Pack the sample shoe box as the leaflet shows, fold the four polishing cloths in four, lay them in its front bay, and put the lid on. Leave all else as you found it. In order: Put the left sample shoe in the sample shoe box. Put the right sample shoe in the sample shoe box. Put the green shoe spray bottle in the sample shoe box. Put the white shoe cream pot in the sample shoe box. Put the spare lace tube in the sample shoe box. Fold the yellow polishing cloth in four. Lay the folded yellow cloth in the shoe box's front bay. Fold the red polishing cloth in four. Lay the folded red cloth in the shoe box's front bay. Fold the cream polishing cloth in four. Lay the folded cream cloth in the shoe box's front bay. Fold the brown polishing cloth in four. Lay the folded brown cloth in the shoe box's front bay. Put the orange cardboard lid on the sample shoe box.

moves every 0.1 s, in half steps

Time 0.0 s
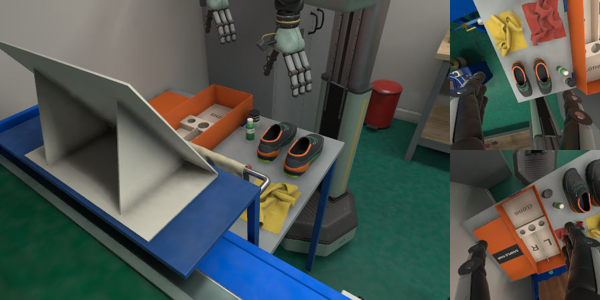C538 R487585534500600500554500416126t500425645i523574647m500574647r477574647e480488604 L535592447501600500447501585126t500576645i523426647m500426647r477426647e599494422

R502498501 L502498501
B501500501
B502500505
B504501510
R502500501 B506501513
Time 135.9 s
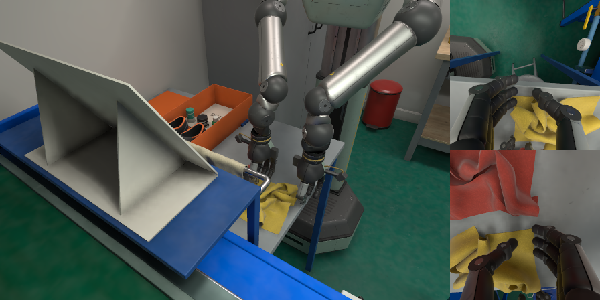C538 R519671434500600500558500582024t500479645i523520646m500520647r477520646e531564502 L552670411500600501442500419024t500521645i523480646m500480646r477480646e608555438

R501506507 L493508510
hold
hold
hold
hold
hold
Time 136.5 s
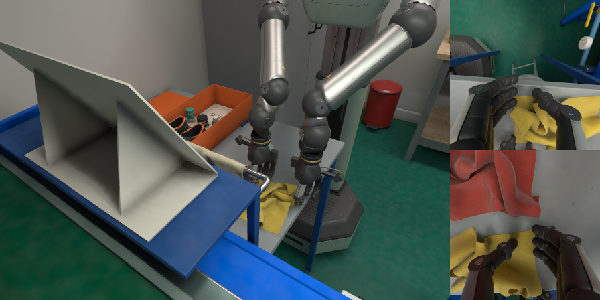C538 R519672434500600500558500582024t500479645i523520646m500520647r477520646e533565502 L551672411500600501442500419024t500521645i523480646m500480646r477480646e607556439

R500494509
hold
R500496509
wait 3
R503498508 L501500503
R503500508 L501502503
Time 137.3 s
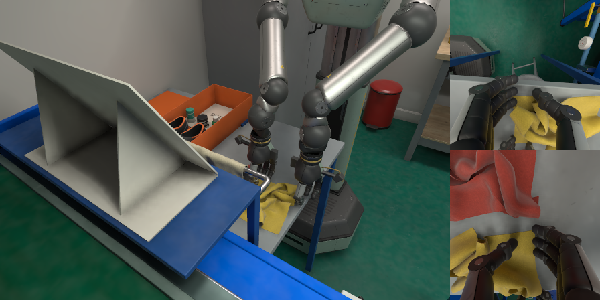C538 R519672434500600500558500582024t500479645i523520646m500520647r477520646e533565502 L551672411500600500442500419024t500521645i523480646m500480646r477480646e607556439

R501502507 L500504504
R500502509 L501502503
R501502507 L503502504
R501502507 L503504504
R502502510 Lt500501500r500500501
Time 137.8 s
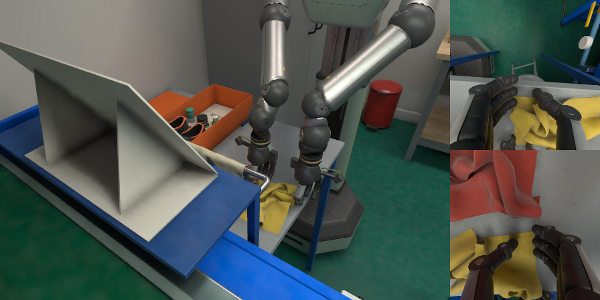C538 R519673434500600500558500582024t500479644i523520646m500520647r477520646e534567502 L551672411499600500442500419024t500521645i523480646m500480646r477480646e607557439

Rt500499501
hold
Rt500498501 Lr500499501
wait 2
Rt500500501i500498500m500498500r500498501
Rt500506498i500497499m500497499r500498499 Lr500498501
Rt500513495i500493498m500493498r500494498
Rt500517493i500491497m500491497r500492497 Lt500500501
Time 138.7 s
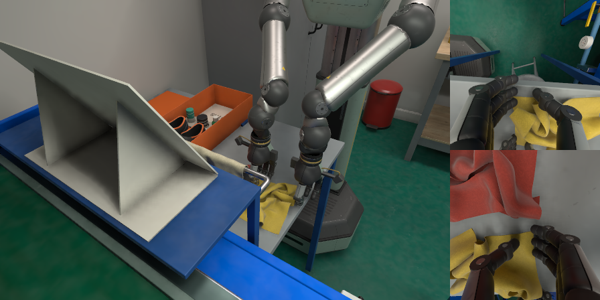C538 R519673434500600499558501582016t500484643i523517646m500517646r477518645e534567502 L551672411499600501442500419024t500522645i523480646m500480646r477481646e607557440

R503500508t500518492i500490497m500490497r500490497
R501500507t500512495m500492498
Rt500505499i500497500m500496499r500497500
R501500507t500500501i500501501m500497500r500501501 Lr500498501
Rt500498502i500503502m500498500r500503502
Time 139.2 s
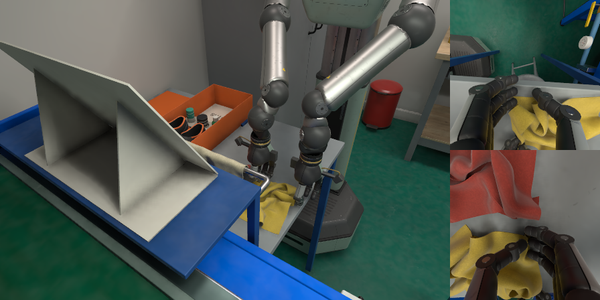C538 R519674434500600500558500582000t500495639i523509644m500513645r477509643e534567502 L551672411499600500442500419024t500521645i523480646m500480646r477480646e607557439

R501502507t500496503m500499501r500503502
Rt500496503
Rt500494503i500503501m500501501r500503501 Lt500501500
Rt500493503i500503502m500501502r500502502
R501502507t500497502i500502501m500502501r500502501
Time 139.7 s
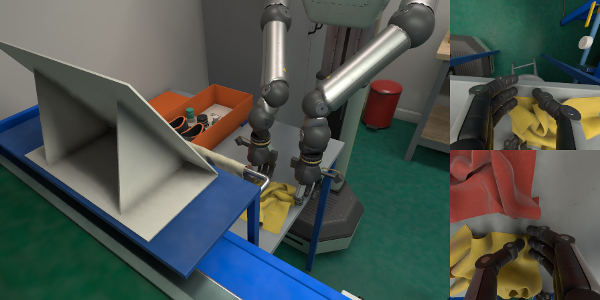C538 R519673434500600500558500582005t500490643i523512645m500512646r477512646e535567502 L551672411499600500442500419024t500521645i523480646m500480646r477480646e607557440

Rt500502500i500499500m500499500r500499500 Lt500501500
R501502507t500505498i500498499r500498499
Rt500509496i500495498m500496498r500495498
Rt500511495i500494498m500494498r500494498
Rt500517491i500491497m500490497r500491497
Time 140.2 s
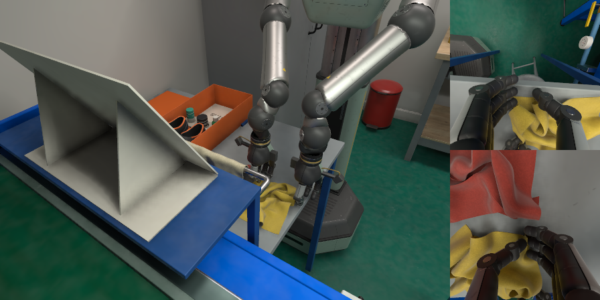C538 R519674434500600500558500582000t500494641i523507644m500512645r477507644e535567502 L551672411499600501442500419024t500521645i523480646m500480646r477480646e607557440

Rt500520488i500490496m500487495r500491496
Rt500522486i500491496m500484494r500491496 Lr500497501
R503502508t500522485i500493497r500493497 Lr500497502
Rm500481494 Lt500502501
Rm500480493r500497499
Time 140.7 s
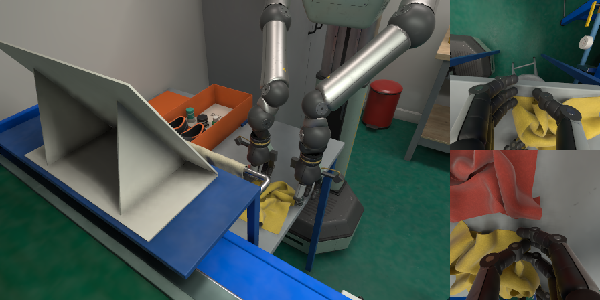C538 R519673434500600500558500582000t500501638i523496639m500515646r477497640e535567502 L551672411499600501442500419024t500522645i523480646m500480646r477480647e607557439

Rt500519487i500499500
Rt500514491i500499500m500479492r500498500 L501504503
Lt500501500
Rt500514491i500499500
Ri500499500m500478491
Rt500515490m500477491r500499499
R503502511i500499500 Lr500496501
R505498512r500499500 Lt500499500
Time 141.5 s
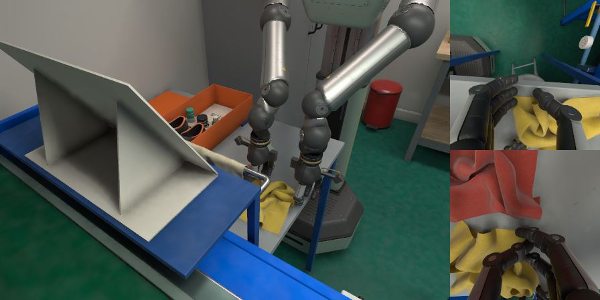C538 R519673434500600500558500582000t500505637i523494639m500516647r477495639e534567502 L551672411499600501442500419025t500522645i523480646m500480646r477480647e606557440

R503492511i500499500r500499500
R502488510i500499500m500475490r500498500
R498482508t500514491i500498500
R500480509t500514490
R500482509t500515490r500498500
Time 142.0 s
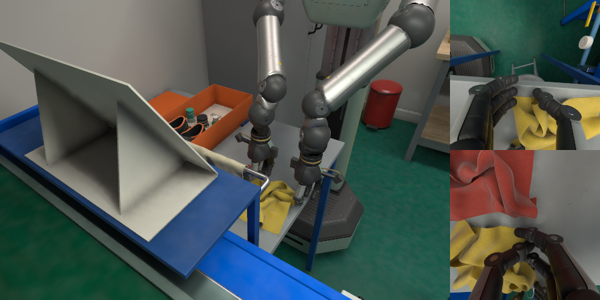C538 R519670435500600500558500582000t500507637i523492639m500516648r477493639e528562502 L551672411499600501442500419024t500522645i523480646m500480646r477479647e607557439

R501484507t500515489i500498500m500474489
R501488507m500473489
R503492508t500515488i500498499r500498499 Lr500497501
Rt500516488m500472488
Lr500498501
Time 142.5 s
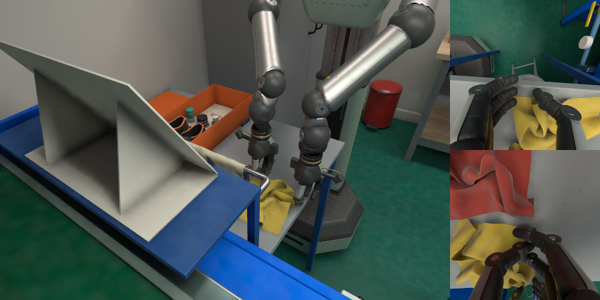C538 R520668436500600500558500582000t500507638i523490639m500517649r477491639e525559503 L551672411499600501442500419024t500522645i523480646m500480646r477480647e607557440

R500498504i500499500m500471488r500498500
Rt500517487
Ri500498500m500470488
Rt500518486m500469487r500498499
Rt500519486i500498500r500498499
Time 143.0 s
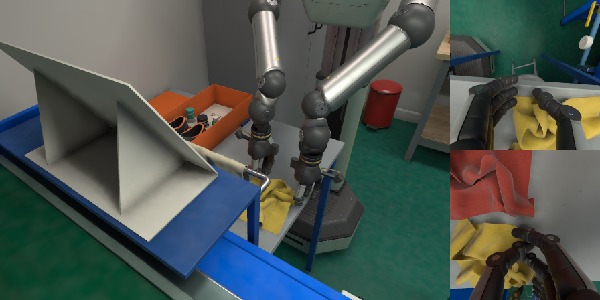C538 R520668436500600500558500582000t500506640i523488639m500518650r477489639e525560503 L551672411499600501442500419024t500522645i523480646m500480646r477480647e607557439

Rm500468486r500498499
R501500503t500520485
Ri500499499m500467486
Rt500520484r500499500
Rm500466486
hold
